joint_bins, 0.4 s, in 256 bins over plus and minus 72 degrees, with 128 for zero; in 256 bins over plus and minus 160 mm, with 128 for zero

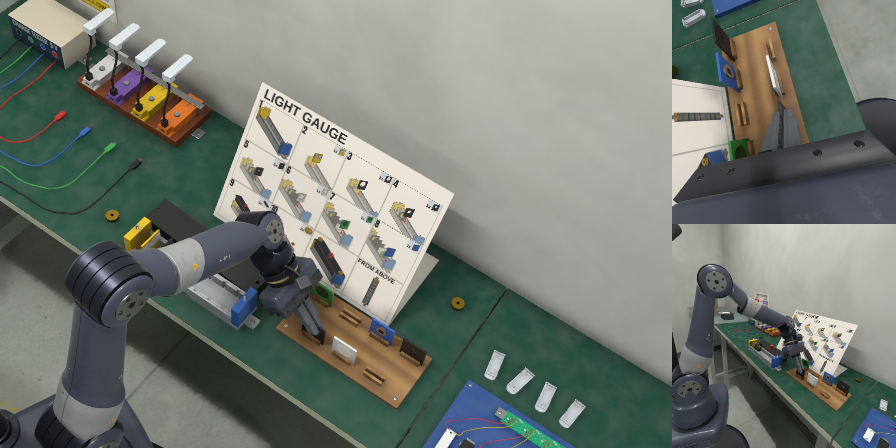R joints -14 22 92 -40 66 98, 503 -27 52, 22 -55 -80, -93 -38 0, 4. Torso joints 309. Base. Camera -32 -671 1536, 38 45 -81, 84 -54 9

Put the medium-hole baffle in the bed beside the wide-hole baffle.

128 125 126 129 131 124 0 128 128 128 128
